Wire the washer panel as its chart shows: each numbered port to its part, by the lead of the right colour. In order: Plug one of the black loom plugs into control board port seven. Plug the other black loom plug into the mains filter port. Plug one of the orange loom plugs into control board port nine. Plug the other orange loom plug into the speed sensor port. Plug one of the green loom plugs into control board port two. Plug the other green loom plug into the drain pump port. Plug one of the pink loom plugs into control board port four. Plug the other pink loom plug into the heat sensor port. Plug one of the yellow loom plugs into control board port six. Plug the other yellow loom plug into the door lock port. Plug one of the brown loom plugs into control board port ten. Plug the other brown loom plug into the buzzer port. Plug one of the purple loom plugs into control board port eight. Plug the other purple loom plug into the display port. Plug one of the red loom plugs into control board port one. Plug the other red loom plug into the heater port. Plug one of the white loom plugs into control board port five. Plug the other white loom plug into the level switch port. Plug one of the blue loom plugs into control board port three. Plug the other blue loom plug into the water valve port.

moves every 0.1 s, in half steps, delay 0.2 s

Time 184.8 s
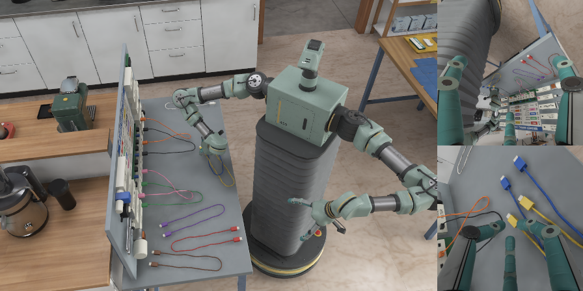C548 R466862572466571562535571438024t500482647i518511647m482511646e447783580 L571804429459585533479527406142t500582647i571459647m429459647e665752420

hold
hold
hold
R491504513t500493499i503502500m497501500
R482512524
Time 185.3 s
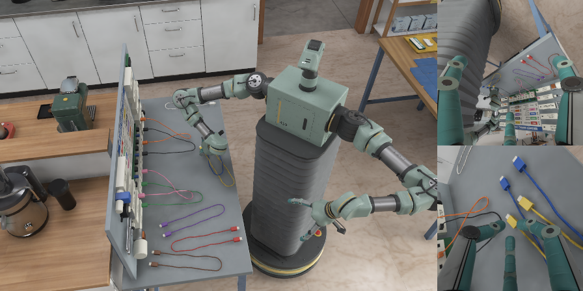C548 R466862572466571562535571438024t500482647i518511647m482511646e447783580 L571804429459585533479527406142t500582647i571459647m429459647e665752420

R478522530
R481528527t500498500
R488530516
R494530508
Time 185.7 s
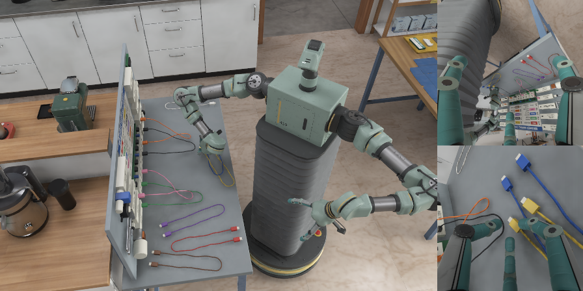C548 R463866576466571562535571439033t500476646i521512647m479512646e448783584 L571804429459585533479527406142t500582647i571459647m429459647e665752420

R501524502
R502518499498502501500
Ri500501500
hold
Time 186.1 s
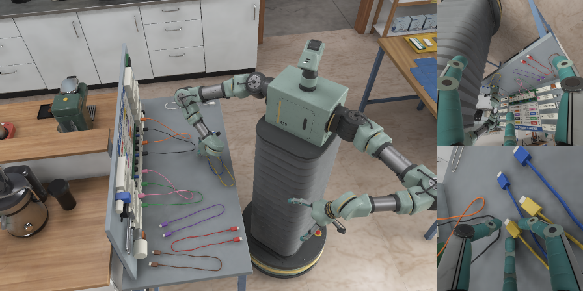C548 R462870576466571562535571438032t500476646i521509646m479512646e449786584 L571804429459585533479527406142t500582647i571459647m429459647e665752420

R499502504i500505501
Ri500507502m501503501
Ri500508502
Rt500504500i497504502m503501501
R497504505t500511500i490499501m510496500
R495504506500502500500t500511500i490498501m511496500
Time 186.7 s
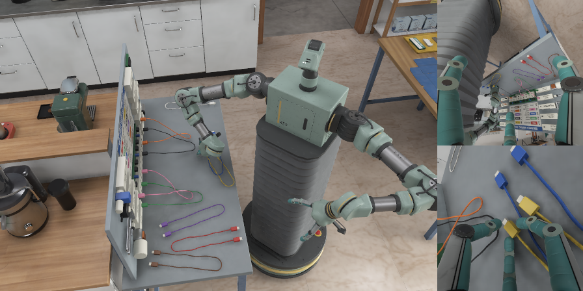C548 R462871576466571562534570438030t500476646i521508646m479510646e449786584 L571804429459585534479527406142t500582647i571459647m429459647e665752420

R493506506t500504500i496502500m504499500
R495506506t500507497i488498495m511495495
Rt500516491i476491486m523489486
Rt500525485i466486477m532483476
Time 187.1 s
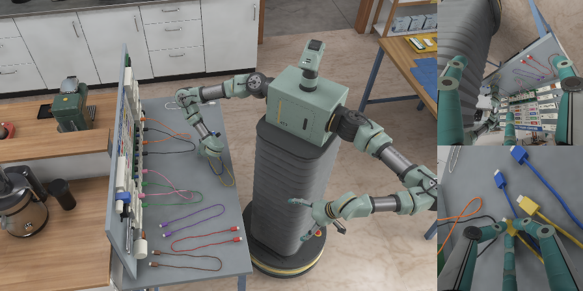C548 R462871577467571562534570438015t500486646i516504646m486506646e449786585 L571804429459585534479527406142t500582647i571459647m429459647e665752420

Rt500521487i466487475m534484473
Rt500517488
Rt500515489m533486474
Rt500514491i468489477m532486476
